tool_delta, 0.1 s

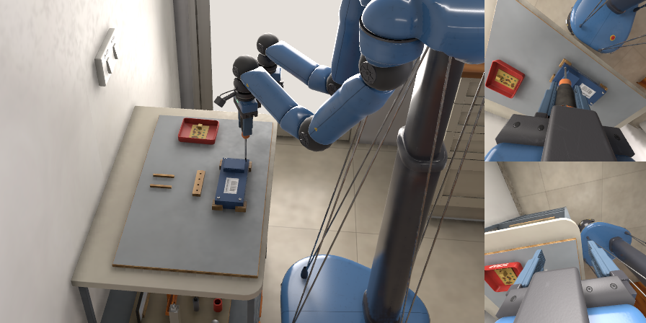R 89 1366 1844, 0 100 0, 100 0 -10, 86. L 14 1279 1574, 0 100 0, 30 0 -95, 33. Base. Camera 1468, 0 67 74, 100 0 0

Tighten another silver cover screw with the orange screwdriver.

R500499500500500500500 L500499503501500558467 B500500500
